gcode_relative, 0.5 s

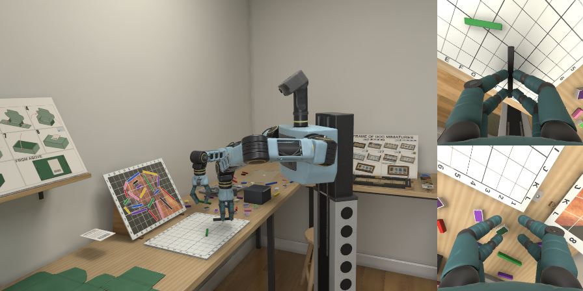R 482 -243 67, -1 0 -100, 98 -21 -1, 25, tips 19 -21 131, 19 20 131, -19 21 131, -19 -21 131. L 401 1 59, 0 1 -100, -7 -100 -1, 5, tips 19 11 131, 19 -10 131, -19 -10 131, -19 11 131. Base. Camera 656 1351 585, -17 -97 -15, -98 18 -4

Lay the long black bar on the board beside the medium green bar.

T1 G91 G1 X0.0 Y0.0 Z0.0 A0.0 B0.0 C0.0 S25.0
T2 G91 G1 X1.1 Y-1.7 Z-30.4 A-0.1 B-0.2 C-2.2 S0.0
